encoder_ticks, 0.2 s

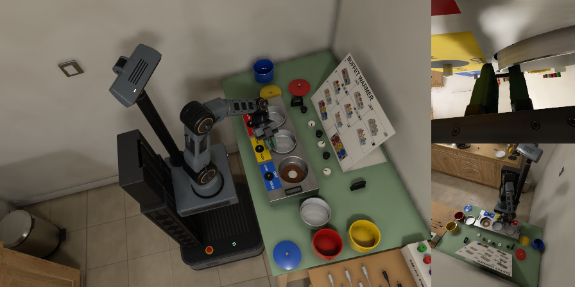R joints -29 7 127 -45 70 -47, 383 36 958, 14 -69 -71, 98 20 -1, 16. Torso joints 428. Base. Camera 221 -650 2240, -5 51 -86, 97 -20 -17
1716,2127,3494,1531,2850,1510,16,428,0,0,2048

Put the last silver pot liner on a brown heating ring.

1725,2104,3482,1543,2871,1487,28,428,0,0,2048
